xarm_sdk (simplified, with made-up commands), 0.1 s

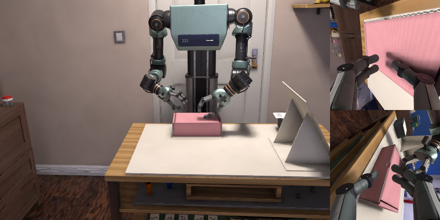R 367 -57 106, 28 86 -44, 36 33 87, 26, tips 0 -22 145, 12 20 147, -12 22 147. L 488 58 110, 9 -74 -67, -7 66 -74, 25, tips 0 22 146, 12 -20 146, -12 -20 146. Base. Camera 1880 166 592, -93 -20 -32, -20 98 -3
right.set_servo_cartesian([366.9, -57.5, 105.8, 116.6, -12.2, 156.0])
right.set_gripper_position(172)
right.move_thumb(0.0, -21.5, 145.3)
right.move_index(11.5, 20.4, 146.8)
right.move_middle(-11.5, 21.8, 146.9)
left.set_servo_cartesian([487.6, 58.2, 109.7, -131.9, 0.4, -173.2])
left.set_gripper_position(168)
left.move_thumb(0.0, 22.0, 145.5)
left.move_index(11.5, -20.1, 146.4)
left.move_middle(-11.5, -20.0, 146.4)
base.move(0.0, 0.0, 0.0)

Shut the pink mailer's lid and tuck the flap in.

right.set_servo_cartesian([364.8, -64.8, 110.9, 116.4, -12.3, 156.0])
right.set_gripper_position(167)
right.move_thumb(0.0, -22.4, 145.3)
right.move_index(11.5, 20.0, 147.0)
right.move_middle(-11.5, 20.4, 146.7)
left.set_servo_cartesian([484.9, 57.8, 102.1, -131.9, 0.0, -173.1])
left.set_gripper_position(215)
left.move_thumb(0.0, 28.6, 147.1)
left.move_index(11.5, -19.8, 146.3)
left.move_middle(-11.5, -19.5, 146.4)
